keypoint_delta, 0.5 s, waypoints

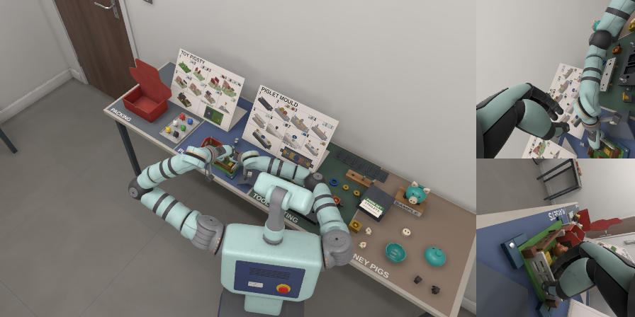R 23 1382 1023, 18 91 37, -86 -4 51, 14, tips 13 26 104, 18 53 105, 3 52 105. L -20 1087 833, 11 91 41, -82 31 -48, 14, tips 13 -26 105, 18 -52 105, 3 -52 105. Base. Camera 1420, 2 80 60, 100 -2 0

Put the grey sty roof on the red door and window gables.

R510463493496500503504500499t500500500i500499500m500501500 L500500500500500500500500500t500500500i500500500m500500500 B500500500
